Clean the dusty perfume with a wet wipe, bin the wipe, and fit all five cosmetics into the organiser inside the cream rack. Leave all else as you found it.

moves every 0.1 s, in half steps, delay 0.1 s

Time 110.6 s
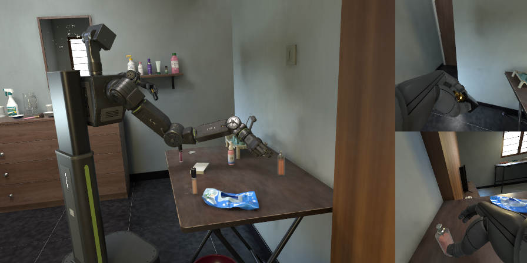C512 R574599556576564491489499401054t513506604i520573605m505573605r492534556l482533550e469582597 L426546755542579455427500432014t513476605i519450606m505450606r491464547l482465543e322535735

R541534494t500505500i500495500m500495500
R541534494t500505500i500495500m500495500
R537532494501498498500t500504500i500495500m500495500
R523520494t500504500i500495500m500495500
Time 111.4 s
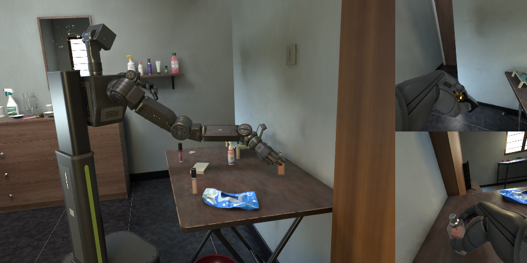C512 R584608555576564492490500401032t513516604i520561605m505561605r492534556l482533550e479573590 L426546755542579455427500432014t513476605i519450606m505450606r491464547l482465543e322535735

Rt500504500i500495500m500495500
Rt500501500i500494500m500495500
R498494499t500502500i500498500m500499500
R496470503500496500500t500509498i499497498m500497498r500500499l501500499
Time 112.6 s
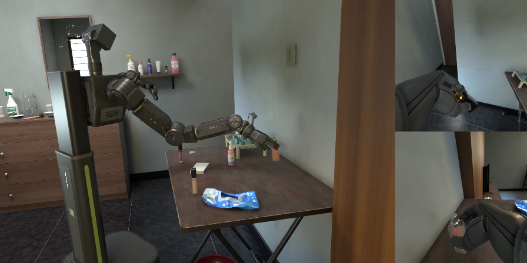C512 R581595569575565513522495403023t513520604i520556605m506556605r492534551l483533546e470582597 L426546755542579455426500432014t513476605i519450606m505450606r491464547l482465543e322535735

R485482569496452500500
R485484569494452499500
R488484568494452499500r500501498l500501499
R488484568496454500500
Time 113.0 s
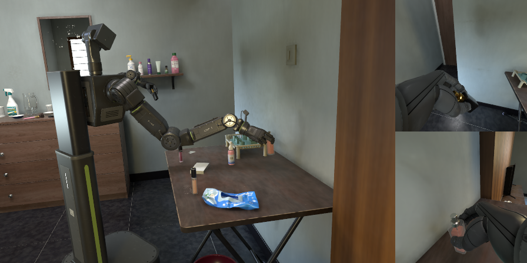C512 R579592582569565532548492413023t513520604i520555605m506556605r492533550l482533545e465587595 L426546755542579455426500432014t513476605i519450606m505450606r491464547l482465543e322535735

R488484568496454500500
R486482567496454500500
R486484567494452499500
R488482568496452500500
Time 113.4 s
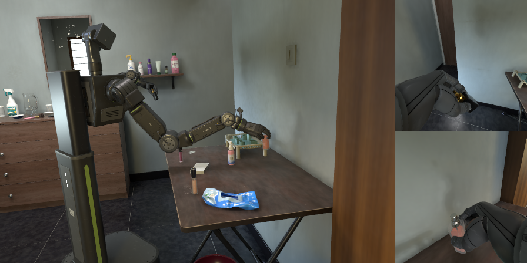C512 R576589596557567547571489430023t513520604i520555605m506556605r492534548l482534544e463588590 L426546755542579455426500432014t513476605i519450606m505450606r491464547l482465543e322535735

R488482568496452500500r500501499l500501499
R488482568495454502500
R488484568495454502500
R489484569496454500500
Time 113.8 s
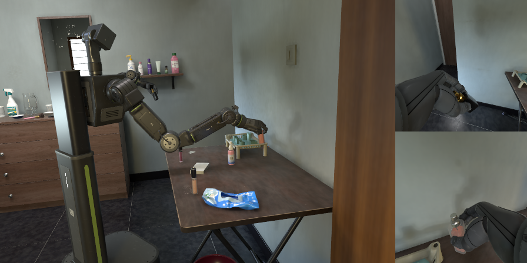C512 R574586609542569559588486454023t513520604i520555605m506556605r492535548l482534543e465587585 L426546755542579455427500432014t513476605i519450606m505450606r491464547l482465543e322535735

R489482569496452500500
R489482569496452500500
R488482566495454502500
R488484568495454502500
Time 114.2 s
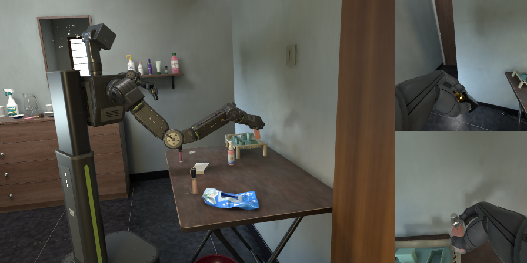C512 R571584622524571566597485482023t513520604i520556605m506556605r492535547l482535543e469583583 L426546755542579455427500432014t513476605i519450606m505450606r491464547l482465543e322535735

R489490564496456500500
R491510552496464500500
R495530536497476501500
R497530519499488502500
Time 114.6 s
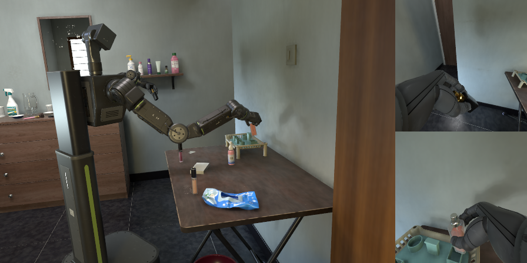C512 R569583634505574567598485509023t513520604i520556605m506556605r492535547l482535543e474578584 L426546755542579455427500432014t513476605i519450606m505450606r491464547l482465543e322535735

hold
hold
hold
R496498498496494500500
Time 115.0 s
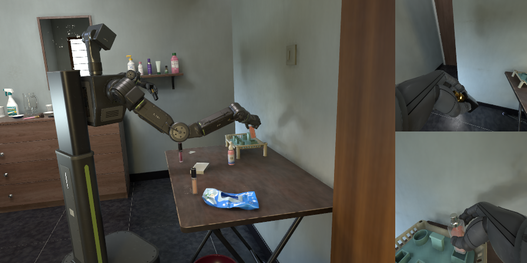C512 R568587637501574567598485514023t513520604i520556605m506556605r492535547l482535543e475577585 L426546755542579455427500432014t513476605i519450606m505450606r491464547l482465543e322535735

R496500500492490498500
R496500500492490498500
R496500500
R498502499
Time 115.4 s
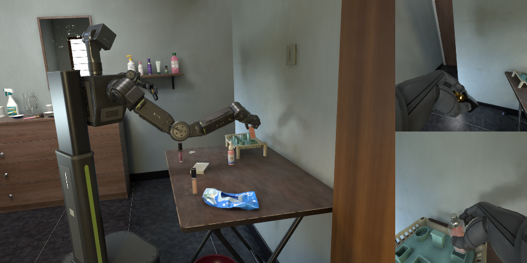C512 R568587637499577564597485520023t513520604i520556605m506556605r492535547l482535543e476576585 L426546755542579455427500432014t513476605i519450606m505450606r491464547l482465543e322535735

R498506499
R498508499
R496508498
R496506500
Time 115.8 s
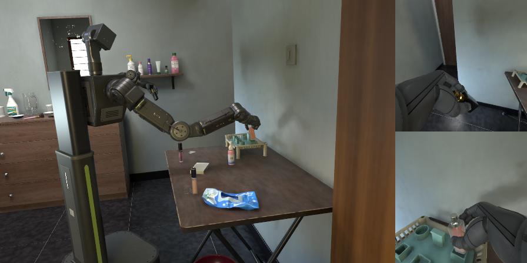C512 R568588637498577564597485520023t513520604i520556605m506556605r492535547l482535543e476576585 L426546755542579455427500432014t513476605i519450606m505450606r491464547l482465543e322535735

R493502501
R492500503
R492500503502500501500
R498502499503500506500
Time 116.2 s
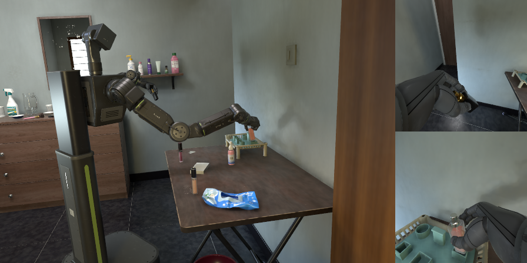C512 R567589637498577564597485520023t513520604i520555605m506556605r492535547l482535543e475577585 L426546755542579455427500432014t513476605i519450606m505450606r491464547l482465543e322535735

R505506496510500512500
R510508489514500516500
R514512487515500519500
R514514487513500518500
